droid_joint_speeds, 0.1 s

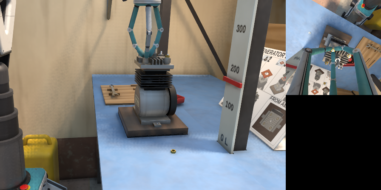R joints 104 53 -90 92 -83 95 130, 556 -234 1010, 4 5 -100, 0 100 5, 9, tips 0 -11 199, 9 5 199, -10 5 199. Torso joints 313. Camera 443 -1052 1121, 13 95 -29, 99 -12 5

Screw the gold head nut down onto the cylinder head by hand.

[0.00, 0.00, 0.00, 0.00, 0.00, 0.00, 0.00, 0.94, 0.000, -0.014, 0.001, 0.000, 0.000, 0.000, -0.014, 0.006, 0.001, 0.000]
